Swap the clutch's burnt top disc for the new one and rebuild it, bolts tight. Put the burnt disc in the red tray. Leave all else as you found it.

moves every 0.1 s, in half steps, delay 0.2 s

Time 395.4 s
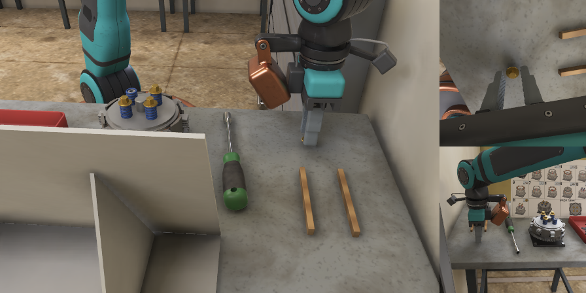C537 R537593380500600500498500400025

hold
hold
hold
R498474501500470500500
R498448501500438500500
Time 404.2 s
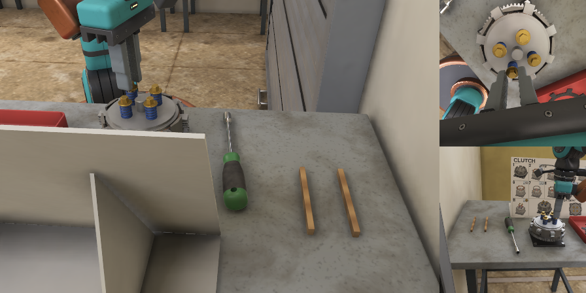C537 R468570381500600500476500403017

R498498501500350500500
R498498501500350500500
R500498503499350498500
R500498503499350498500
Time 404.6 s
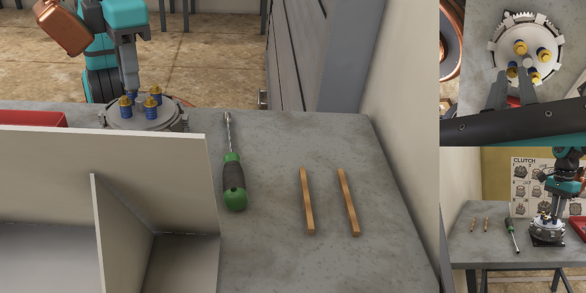C537 R468570381500600500545500411017

R500498503499350498500
R498498501500350500500
R498498501500350500500
R498498501500348500500
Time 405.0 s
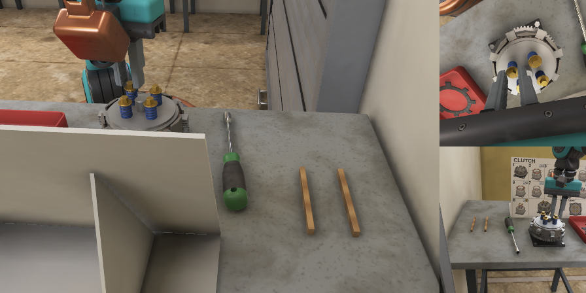C537 R468570381500600500596500472017

R498498501499348498500
R498498501499350498500
R498498501500350500500
R500498503500350500500
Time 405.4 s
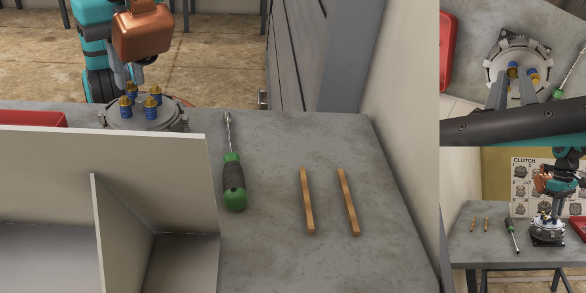C537 R468570381500600500580500560017

R500498503500350500500
R500498503500350500500
R498498501500350500500
R498498501500350500500
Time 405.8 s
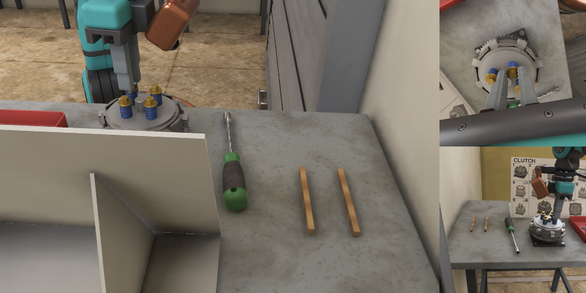C537 R468570381500600500511500599017

R498498501500354500500
R498496501500384500500
R498496501500422500483
R498498501500478500500
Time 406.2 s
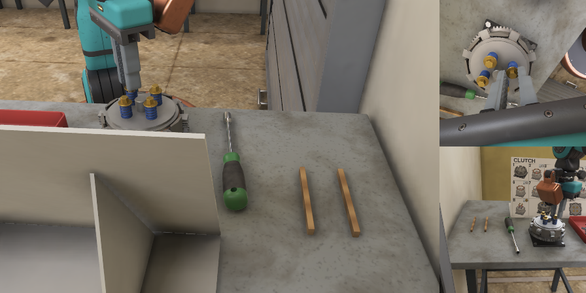C537 R468570381500600500435500576017

R500498503500528500500
R500498503500578500500
R500498503500612500500
R500498503500634500500
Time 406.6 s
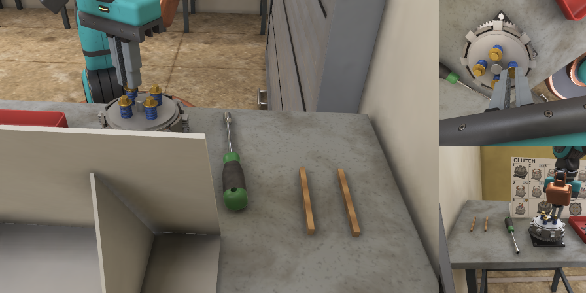C537 R468570381500600500418500557009

R498498501500644500500
R498498501500648500500
R498498501500650500500
R498498501500650500500
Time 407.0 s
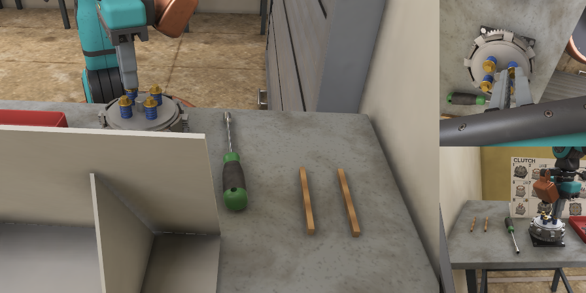C537 R468570381500600500460500592009

R500498500499652498500
R500498500499652498500
R500498500499650498500
R500498500500650500500
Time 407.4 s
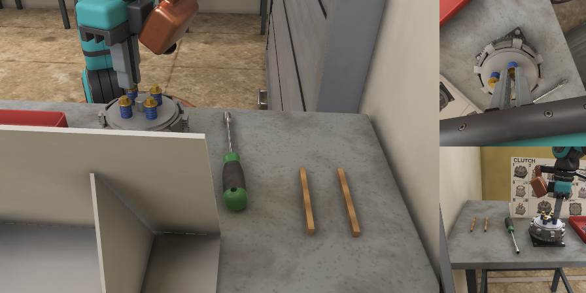C537 R468570381500600501540500592009

R500498500498650501500
R500498500498650501500
R498498501498650501500
R498498501498650501500
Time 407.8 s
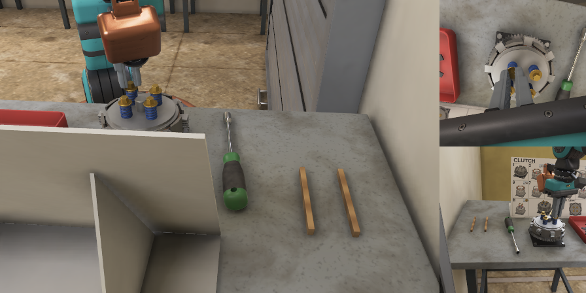C537 R468570382501600501597499524009

R498498501500650500500
R498498501500650500500
R498498501500652500500
R497498500500652500500
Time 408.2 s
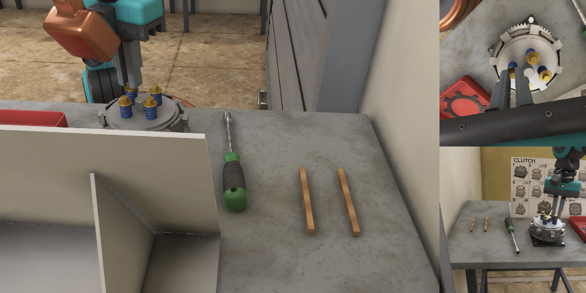C537 R468570382500600500584500445009

R498498501501650502500
R498498501501650502500
R498498501501650502500
R498498501500650500500
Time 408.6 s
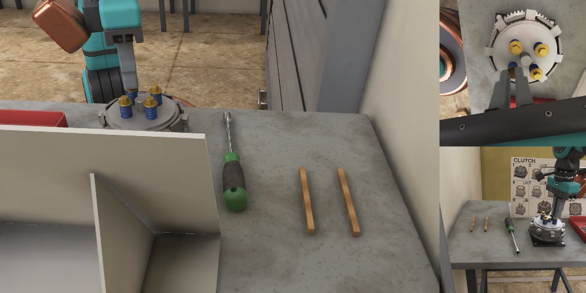C537 R468570381501600500517500401009

R498498501500646500500
R498498501500616500500
R498498501500582500500
R498498501500546500500
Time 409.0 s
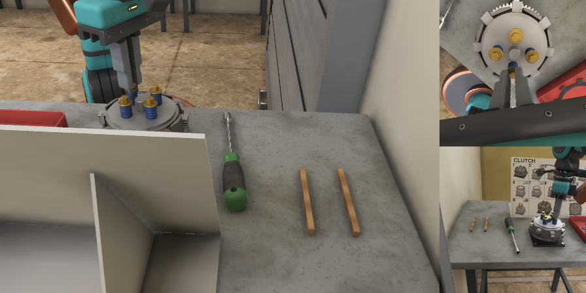C537 R468570381500600500440500420009

hold
hold
hold
hold
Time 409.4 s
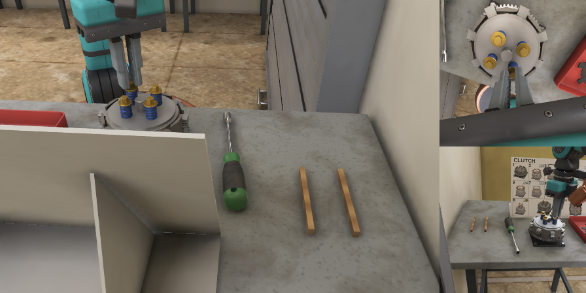C537 R468570381500600500416500446009

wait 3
R498500501
hold
hold
R498500501500478500510
R498500501500450500508
R498500501500412500500
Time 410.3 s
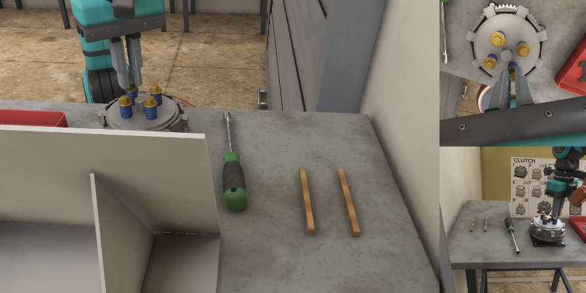C537 R468570381500600500415500447009

R498500501500382500500
R498500501500364500500
R498500501500354500500
R498498504498352501500
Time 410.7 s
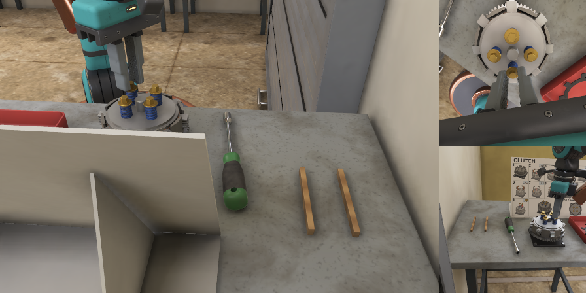C537 R468570381500600500448500414017

R500498503497350500500
R500496503499350498500
R498496501500350500500
R498498501500350500500
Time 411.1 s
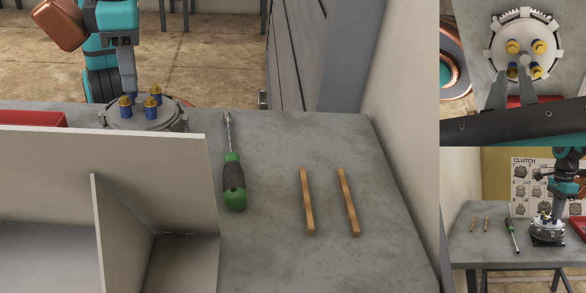C537 R468571381500600500526500403017

R498498501500350500500
R500498503499348498500
R500498503499348498500
R498498501499350498500
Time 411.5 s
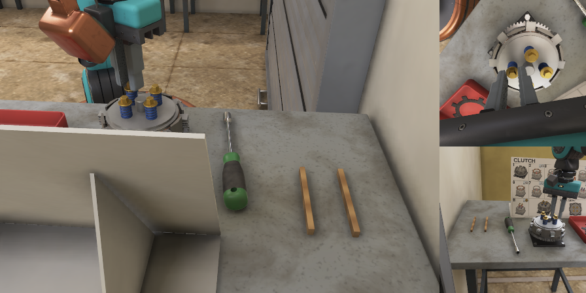C537 R468571381500600501588500453017

R498498501500350500500
R498498501500350500500
R498498501500350500500
R500498503499350498500
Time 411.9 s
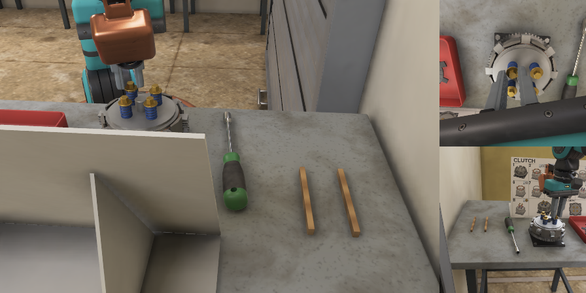C537 R468571381500600500594500533017

R498498501499350498500
R498498501500350500500
R498496501500350500500
R498498501500350500500
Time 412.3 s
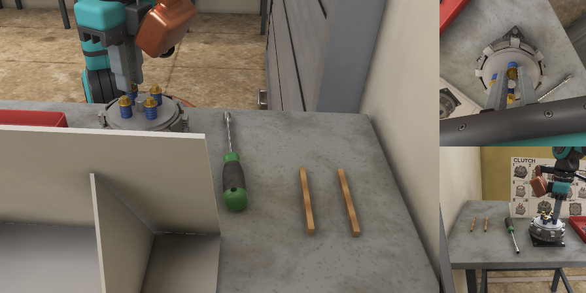C537 R468571381500600500540500592017

R500498503500350500500
R500498503500350500500
R500498503500354500500
R498498501500382500500
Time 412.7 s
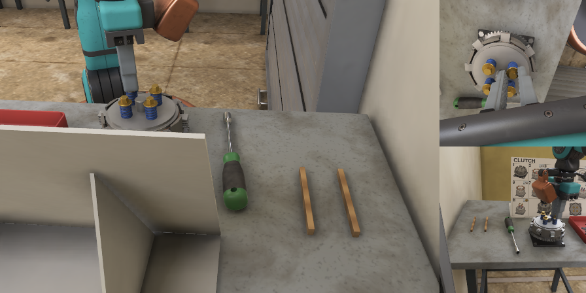C537 R468571381500600500461500592017

R498498501500422500483
R498498501500478500500
R498498501500528500500
R498498501500578500500
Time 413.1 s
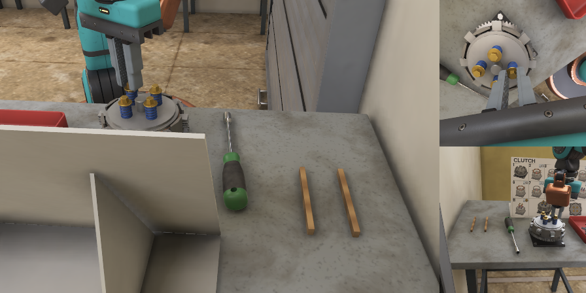C537 R468571381500600500415500553011

R498498501500614500500
R498498501500636500500
R498498501500644500500
R498498501500648500500
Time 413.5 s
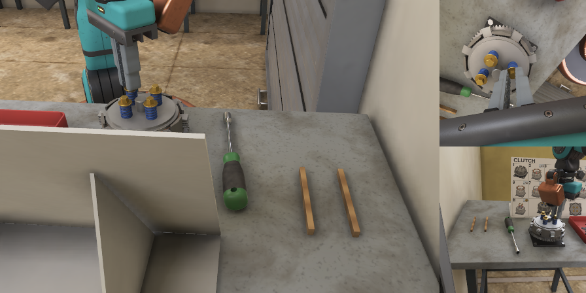C537 R468571381500600500436500577010

R498498501500650500500
R498498501500650500500
R498498501500650500500
R498498501500650500500
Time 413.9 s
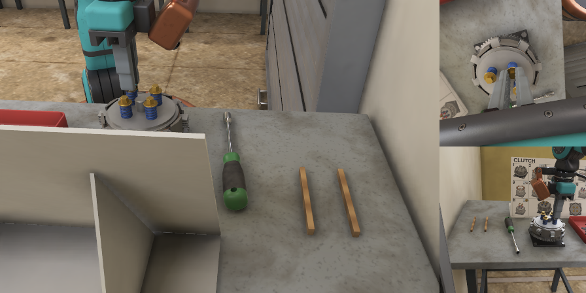C537 R468571381500600500510500599010

R498498501500650500500
R498498501500650500500
R498498501498650501500
R498498501498650501500
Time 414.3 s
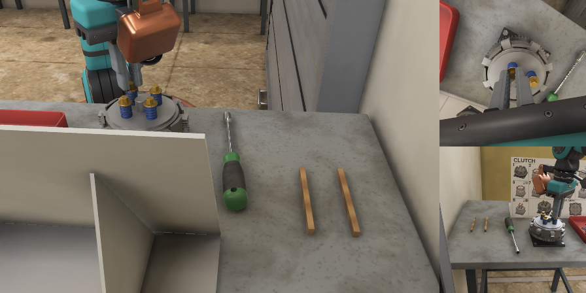C537 R468571381500600501585499552010

R498498501498652501500
R498498501500652500500
R498498501500650500500
R498498501500650500500
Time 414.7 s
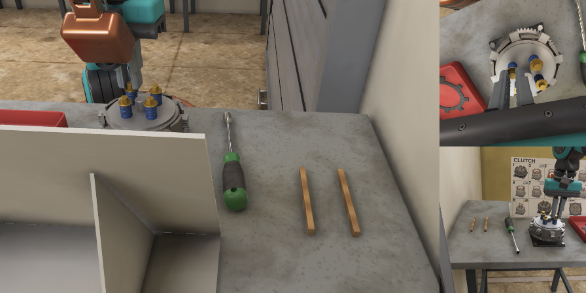C537 R468571381500600500599500483010

R498498501500650500500
R498498501501650502500
R498498501501650502500
R498498501501650502500
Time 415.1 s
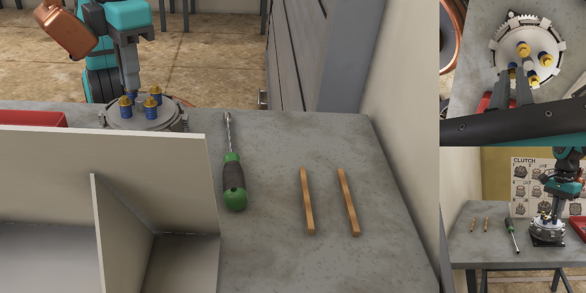C537 R468571381501600500546499411010

R498498501500650500500
R498498501500652500500
R498498501500646500500
R498498501500618500500
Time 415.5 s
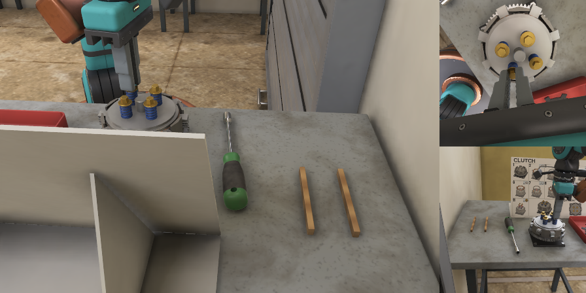C537 R468571381500600500476500403010

R498498501500582500500
R498498501500546500500
hold
hold
